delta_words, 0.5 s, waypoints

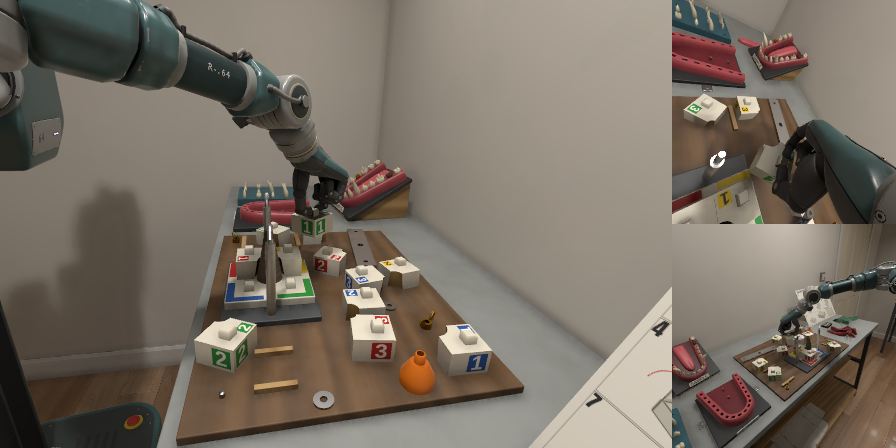R -30 200 601, 0 100 1, 59 0 81, 4, tips 18 33 106, 19 59 108, 7 45 63, -10 42 56, -22 42 51. Camera 1151, 2 34 94, 100 -5 0

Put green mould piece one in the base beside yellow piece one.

R left 17 up 30 near 71 ccw 35 close 4t500507496i501491495m500500500r500499500l500500500
